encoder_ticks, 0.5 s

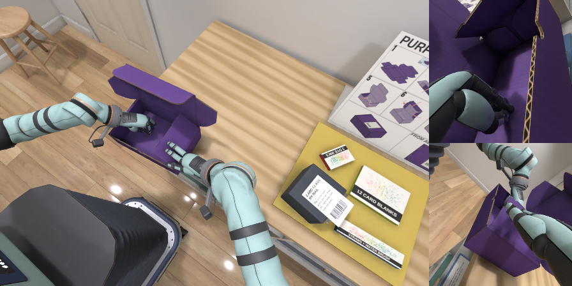R joints 42 65 -44 112 117 -60 -30, 417 -159 877, 1 17 -98, 11 98 17, 25, tips 47 88 62, 22 121 81, 4 131 81. L joints 27 27 -35 113 50 -76 30, 451 49 814, 11 -10 -99, -72 68 -15, 0, tips 10 -37 101, 19 -40 105, 2 -42 104. Torso joints 237. Base. Camera 328 -293 1440, 32 20 -93, 56 -83 1
2522,2791,1545,3326,3382,1369,1706,25,47,88,62,22,121,81,4,131,81,2356,2358,1654,3336,2620,1185,2384,0,10,-37,101,19,-40,105,2,-42,104,237,0,0,2048

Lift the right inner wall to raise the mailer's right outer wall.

2681,2730,1390,3312,3230,1229,1960,26,47,88,62,22,120,82,3,130,83,2352,2358,1650,3327,2620,1193,2378,0,10,-37,101,18,-39,104,2,-43,106,237,0,0,2048
